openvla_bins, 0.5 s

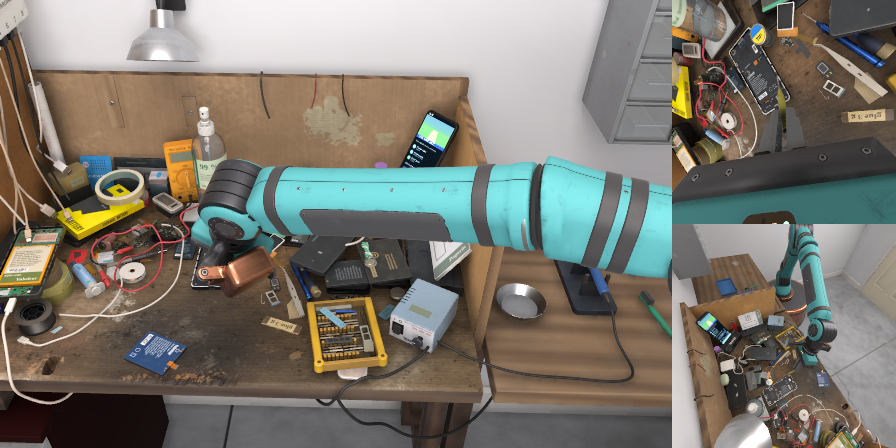R -170 67 997, -20 44 88, 89 46 -2, 8. Camera 745, 1 -79 -62

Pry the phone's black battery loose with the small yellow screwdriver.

134 137 127 172 134 71 0
